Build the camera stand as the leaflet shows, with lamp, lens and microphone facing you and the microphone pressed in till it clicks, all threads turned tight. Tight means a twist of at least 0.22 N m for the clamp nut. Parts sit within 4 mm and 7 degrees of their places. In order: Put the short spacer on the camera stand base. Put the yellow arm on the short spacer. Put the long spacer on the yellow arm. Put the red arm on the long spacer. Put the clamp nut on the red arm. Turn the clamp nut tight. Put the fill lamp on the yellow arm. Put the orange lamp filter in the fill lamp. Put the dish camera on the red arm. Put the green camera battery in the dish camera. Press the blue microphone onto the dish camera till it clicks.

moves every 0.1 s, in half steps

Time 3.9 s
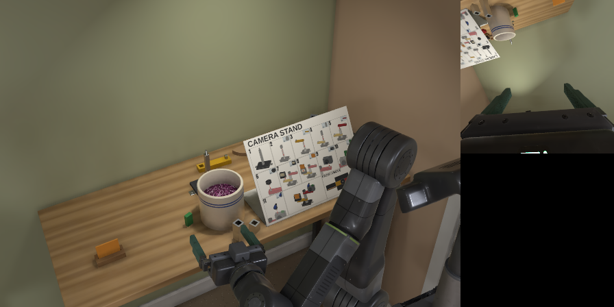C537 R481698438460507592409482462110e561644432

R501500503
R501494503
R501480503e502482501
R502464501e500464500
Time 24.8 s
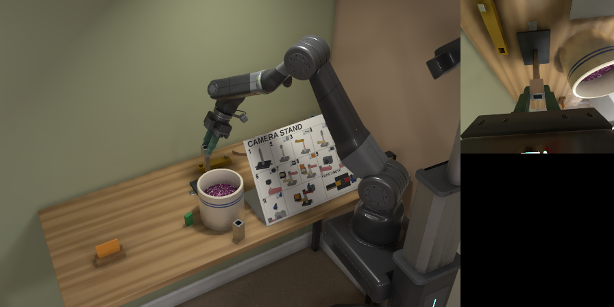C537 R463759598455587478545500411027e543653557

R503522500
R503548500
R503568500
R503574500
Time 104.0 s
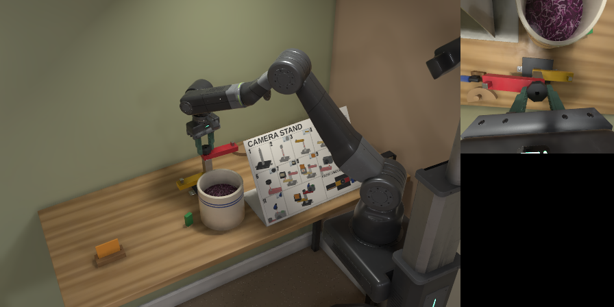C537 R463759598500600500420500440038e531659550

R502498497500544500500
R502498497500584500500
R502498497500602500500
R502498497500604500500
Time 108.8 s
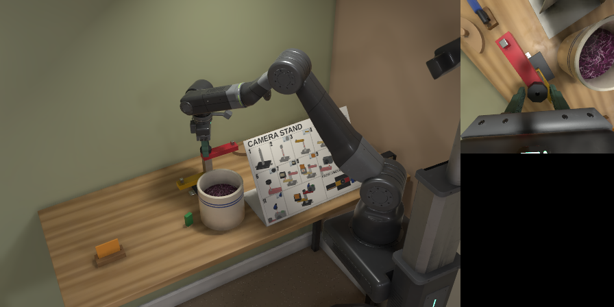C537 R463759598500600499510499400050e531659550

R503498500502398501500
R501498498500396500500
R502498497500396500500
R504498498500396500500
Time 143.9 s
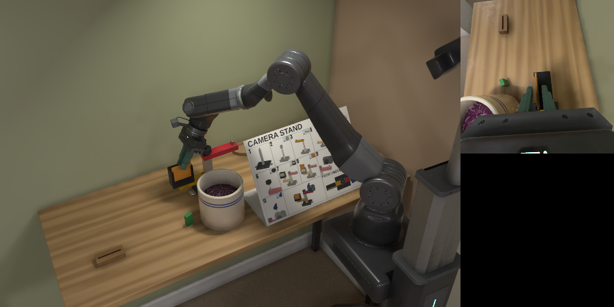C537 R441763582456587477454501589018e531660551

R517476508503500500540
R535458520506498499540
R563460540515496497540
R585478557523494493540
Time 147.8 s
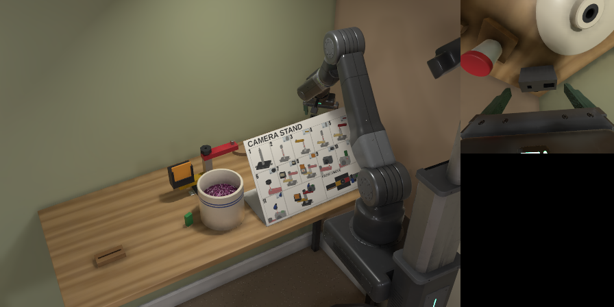C537 R578780682513591539405500531110e576662593

hold
R501518506
R503538515
R505548519
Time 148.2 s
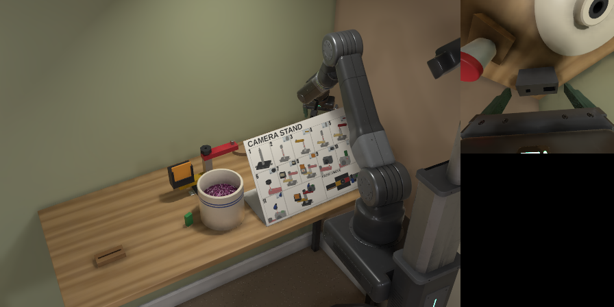C537 R579784684513591539405500531110e575665596

R505546519
R504536514500498500500
R504524508
R500510503
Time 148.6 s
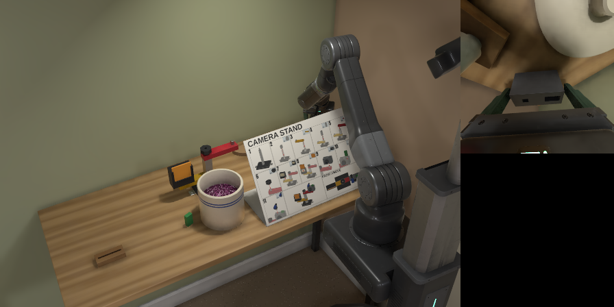C537 R580793688513591538405500531110e575672602

R500502500
hold
R500498497500500500460
R500498497500500500460
R500498497500500500460
hold
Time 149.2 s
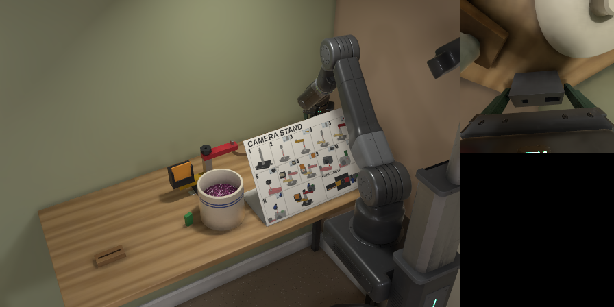C537 R580793688513591538405500531110e575672602

R501498498500500500460
R500498500500500500490
R498498499500500500490
R500498497500500500490
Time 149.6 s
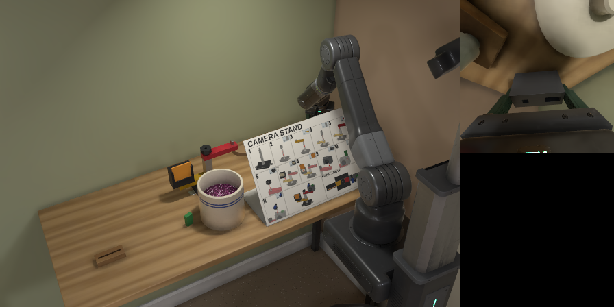C537 R580793688512592538405500531092e575672602

hold
hold
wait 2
R494474495502504501500
R486452492502508504500
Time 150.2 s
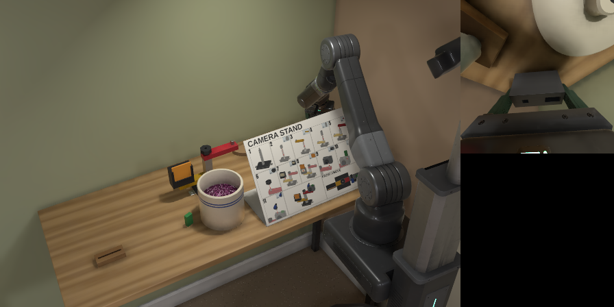C537 R579790687512591539405499533092e575671601

R471446482501518511500
R456458472502526517500
R446468468502530520500
R443474465502530520500
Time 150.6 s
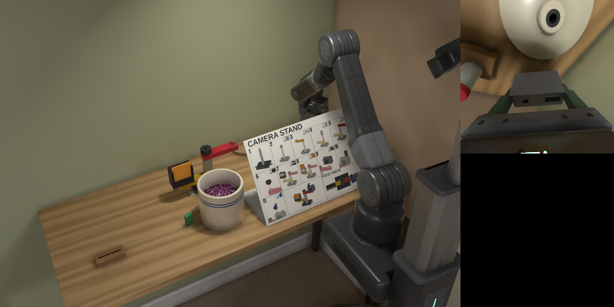C537 R569782682508592538414487550092e572664594

R445474464502532520500
R443470465501532518500
R443468462498532519500
R440468463498534519500
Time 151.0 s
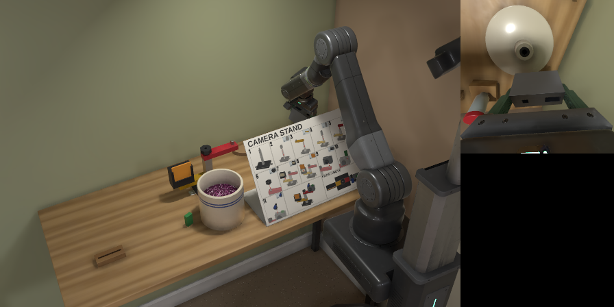C537 R557776674504593536432476569092e568659587

R442470464498534516500
R443472462498532516500
R443474462496532515500
R445474464496534515500
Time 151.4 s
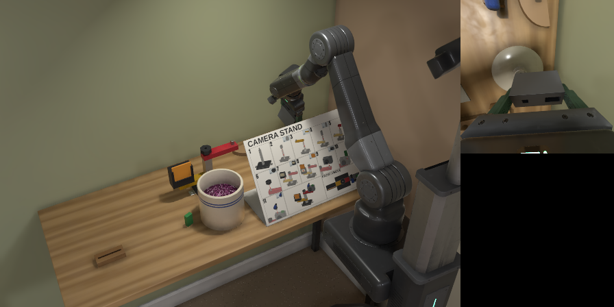C537 R544770666502594533455471585092e564655580

R445474464494536513500
R446474462494534513500
R446472462494534513500
R446472462494534511500
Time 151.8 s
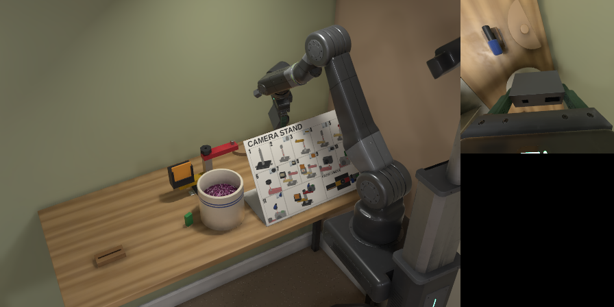C537 R532765658501596529482472594092e560653574

R446474462493534509500
R446476462491536508500
R447476463491536508500
R449474465491534505500
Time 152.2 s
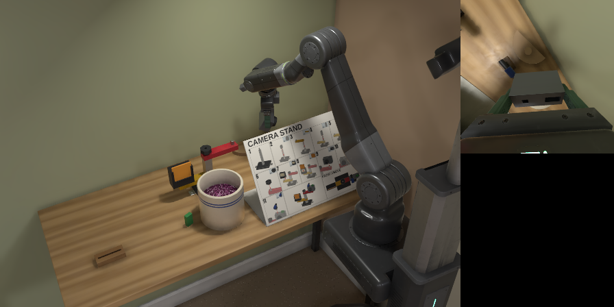C537 R521761651502597523506477597092e556652570

R452476464491534505500
R453478463489534504500
R455478464489534501500
R455478464489534501500
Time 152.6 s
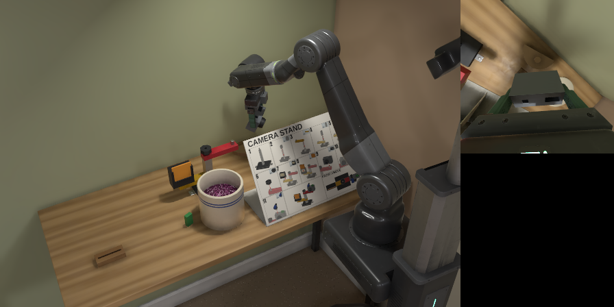C537 R509755643506599513535486593092e551653567

R455478464487534500500
R456478462487532497500
R456478462485532496500
R457478464485532496500
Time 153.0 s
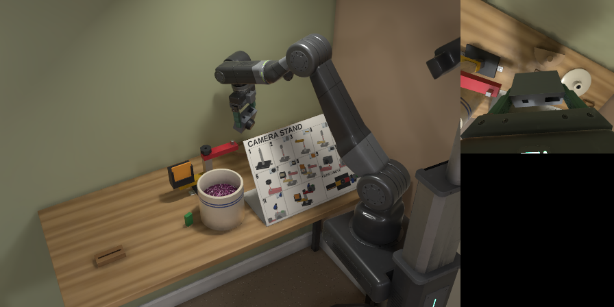C537 R499751635510600501557494582092e546656567

R460480463484532495500
R462480465483530492500
R465482467483530492500
R466482468482530491500
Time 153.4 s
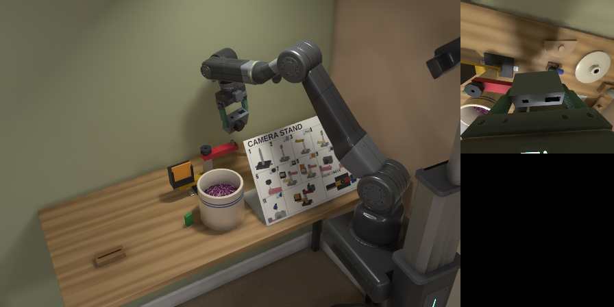C537 R490748627514598486574499567092e540661568

R469484468482528491500
R470484466482528491500
R475486470482524491500
R479492475485520490500
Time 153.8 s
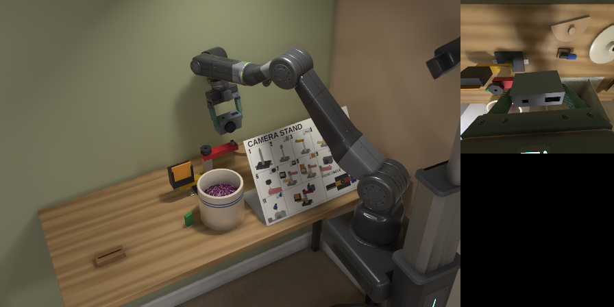C537 R484745621517594472585501553092e534667570

R486502482488514493500
R493508487491510495500
hold
R501500498
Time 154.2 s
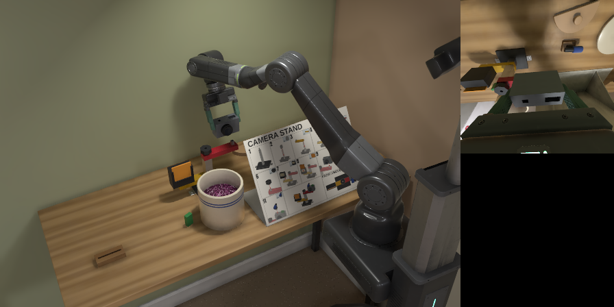C537 R481747619518592464589500546092e531671572

hold
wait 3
R506496499
hold
hold
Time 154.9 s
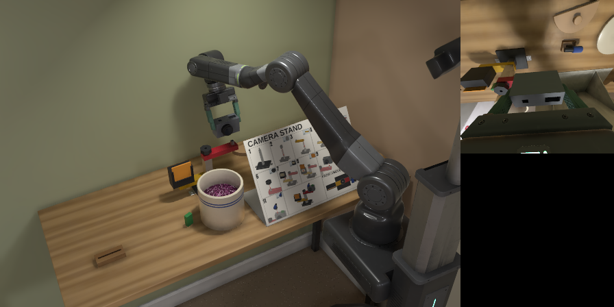C537 R482746619518592464589500546092e532671572

hold
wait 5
R516498477
R528500456
R527500453
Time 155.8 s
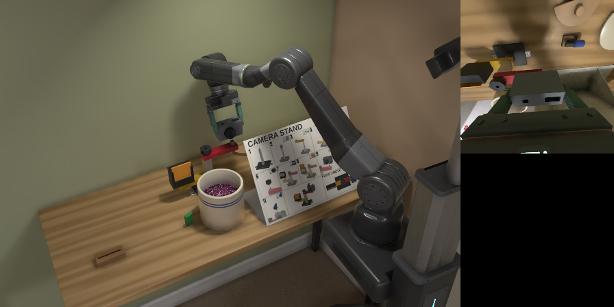C537 R485747613518592464589500546092e534666569

R521502463
R513504480
R506502492
R502504497
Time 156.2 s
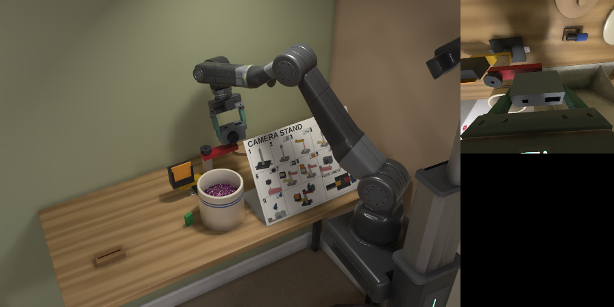C537 R487748609518592464589500546092e536663566

R502506497
R504508498
R503508500
R503504500
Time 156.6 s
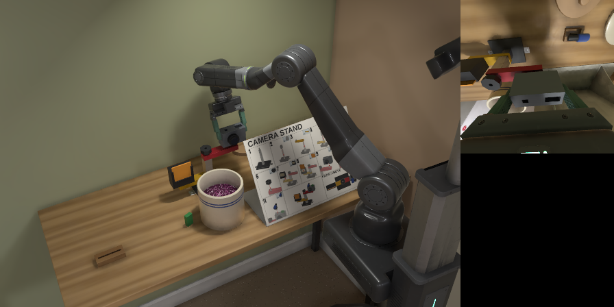C537 R487751609518591464589500546092e536663566

hold
hold
R503502500
R503510500
R503512500
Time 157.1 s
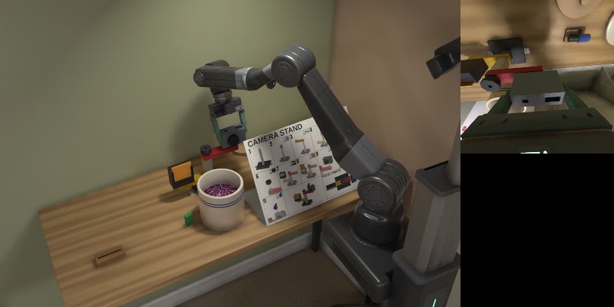C537 R487752609518592464589500546092e535664567

R503510500
hold
hold
R504502498500500500514
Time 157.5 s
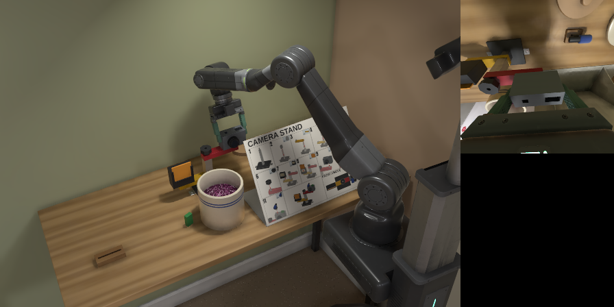C537 R487753609518592464589500546092e535664567

hold
hold
hold
hold
hold
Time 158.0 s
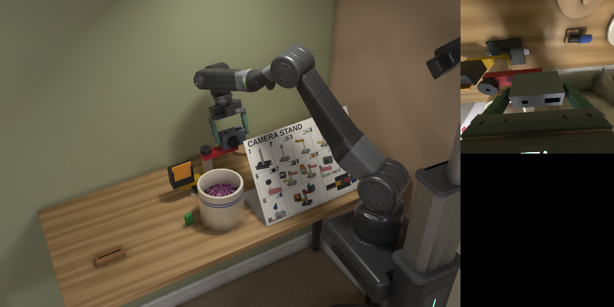C537 R487754609518591464589500546106e535664567

R498472506502498501500
R494446513503496502460
R497434510509488507460
R500436500516480512460
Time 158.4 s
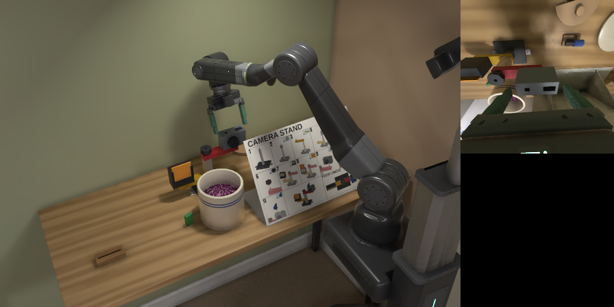C537 R486745611517593468587501550106e537662565

R500448487519476515500
R495466481519474515460
R483488476517472514464
R472502470516470515500
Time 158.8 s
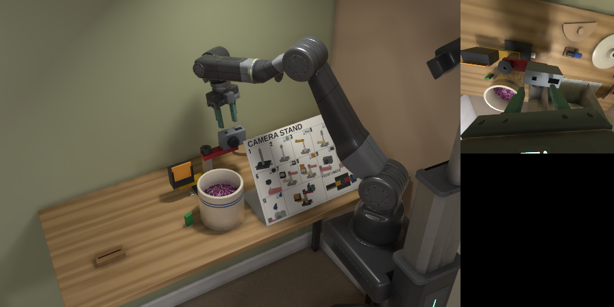C537 R484738607512598484575502566051e542654556

R466512463514470514500
R462516457512468514500
R460514458513468513500
R461508456511468512500
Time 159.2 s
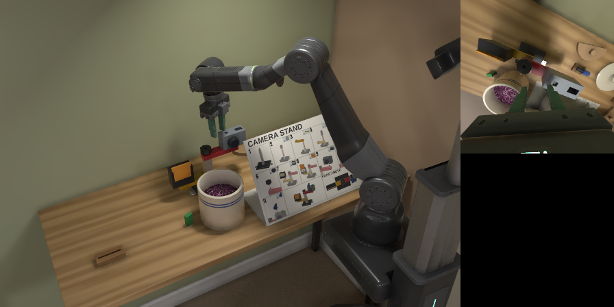C537 R475741599504600495557501582040e542651549

R462504455511466509500
R465502454511466509500
R462508452509466507500
R460512451508464506500
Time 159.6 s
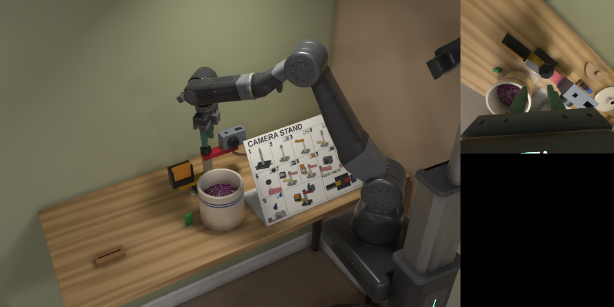C537 R466742589498600504534497594040e541650542

R459520449508464503500
R458524446508464503500
R459530445506464502500
R461534446504464501500
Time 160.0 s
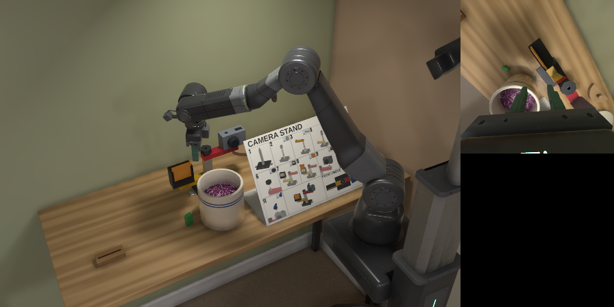C537 R456749576495600508504492600040e536652537

R463536447504464498500
R464536449504466495500
R469536450503466492500
R473536450503464492500
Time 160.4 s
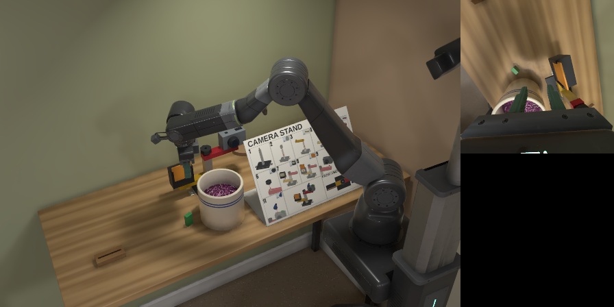C537 R448757567496599510480490598040e528657532

R480538454503464490500
R486540456504466488500
R494540459503468487500
R500540462503468487500
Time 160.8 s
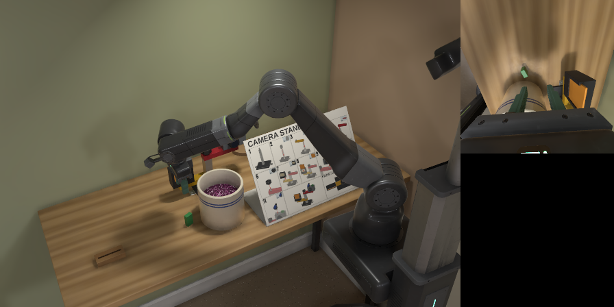C537 R445767556504599512452491587040e521663527

R502538466502468484500
R503536467504470482500
R502536471505472481500
R504536475504474482500
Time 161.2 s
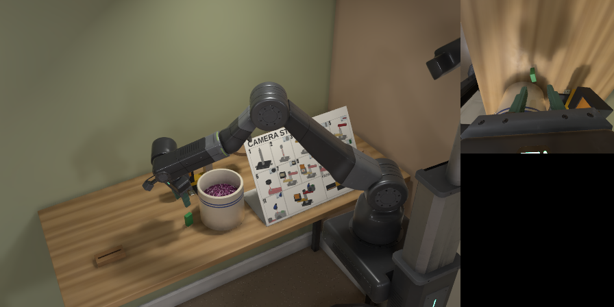C537 R445774550512598516435496576040e515669522

R505532484501482486500
R507528491499488492500
R505518497501494496500
hold
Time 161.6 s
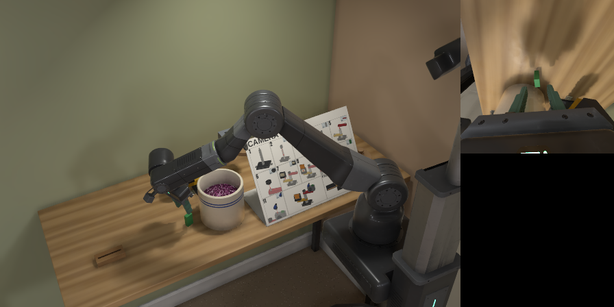C537 R445780547518596519427500569040e511674520

R503498500
hold
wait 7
R506516502
R509532505499498502500
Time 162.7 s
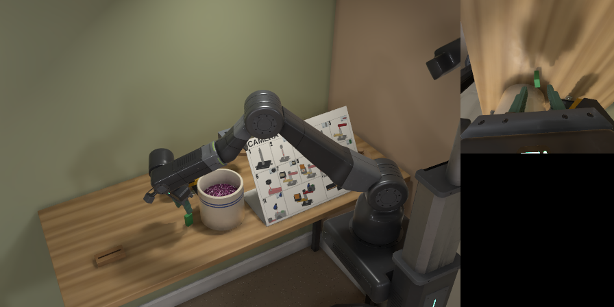C537 R446781548518596519427500569040e511674520

R509538507
R509536507
R508530506
R506520505
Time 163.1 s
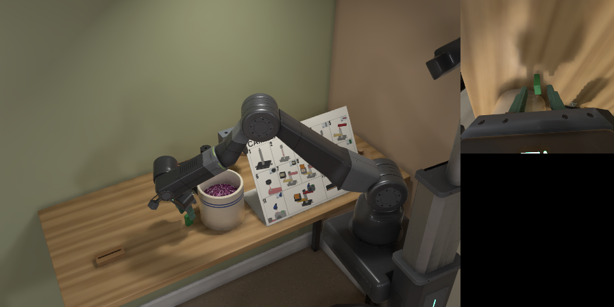C537 R447790549518597519427500568040e509677521

R504510501
hold
hold
R502498501500498500460
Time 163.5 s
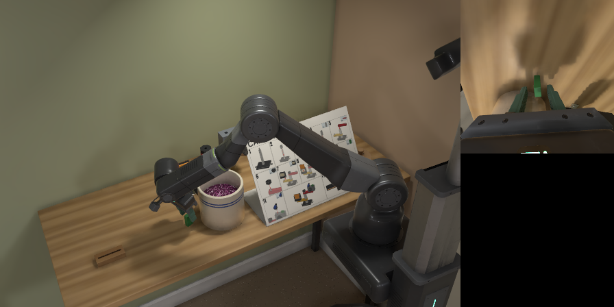C537 R448791549518597519427500568040e509678522

hold
hold
hold
hold
